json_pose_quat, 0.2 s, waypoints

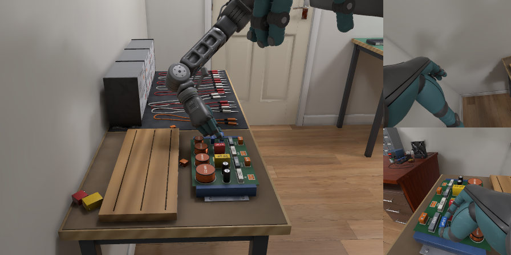R 260 -236 57, -54 25 -80, 42 91 0, 11, tips 15 28 124, 15 64 125, 6 44 63, -10 42 56. L 449 242 459, 0 0 -100, -100 0 0, 96, tips 15 12 123, 21 -106 124, 4 -106 125, -13 -107 122. Base. Camera 702 497 514, -38 -81 -45, -90 43 -1
{"right": {"position": [0.260, -0.236, 0.057], "rotation": [0.307, -0.204, -0.927, -0.066], "gripper": 0.011, "thumb": [0.015, 0.028, 0.124], "index": [0.015, 0.064, 0.125], "middle": [0.006, 0.044, 0.063], "ring": [-0.010, 0.042, 0.056]}, "left": {"position": [0.449, 0.242, 0.459], "rotation": [0.000, 0.707, -0.707, 0.000], "gripper": 0.096, "thumb": [0.015, 0.012, 0.123], "index": [0.021, -0.106, 0.124], "middle": [0.004, -0.106, 0.125], "ring": [-0.013, -0.107, 0.122]}, "base": [0.000, 0.000, 0.000]}

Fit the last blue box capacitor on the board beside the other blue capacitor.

{"right": {"position": [0.260, -0.236, 0.055], "gripper": 0.000, "thumb": [0.016, 0.041, 0.120], "index": [0.017, 0.050, 0.121], "middle": [0.006, 0.044, 0.064], "ring": [-0.010, 0.042, 0.057]}}
